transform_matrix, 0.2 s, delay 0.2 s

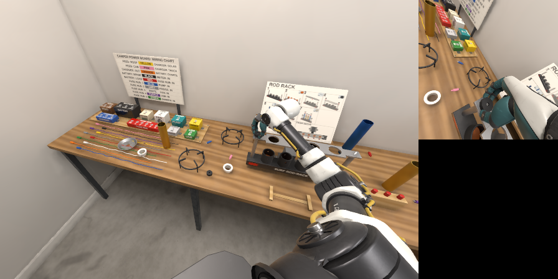R 491 -546 250, 0 0 -100, 98 -18 0, 25, tips 15 26 124, 24 66 125, 5 66 126, -10 40 61, -21 39 55. Base. Head -28 42. Camera 65 -46 763, 66 -35 -67, -47 -88 0
matrix: 0.181 0.984 0.003 0.491 0.983 -0.181 0.004 -0.546 0.005 0.002 -1.000 0.250; gripper: 0.025; thumb: 0.015 0.026 0.124; index: 0.024 0.066 0.125; middle: 0.005 0.066 0.126; ring: -0.010 0.040 0.061; little: -0.021 0.039 0.055
base: 0.000 0.000 0.000
head: -0.487 0.733

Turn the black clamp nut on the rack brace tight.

matrix: 0.579 0.815 -0.007 0.491 0.815 -0.579 0.003 -0.545 -0.002 -0.008 -1.000 0.250; gripper: 0.010; thumb: 0.018 0.054 0.114; index: 0.022 0.051 0.120; middle: 0.005 0.050 0.119; ring: -0.010 0.041 0.057; little: -0.021 0.041 0.053
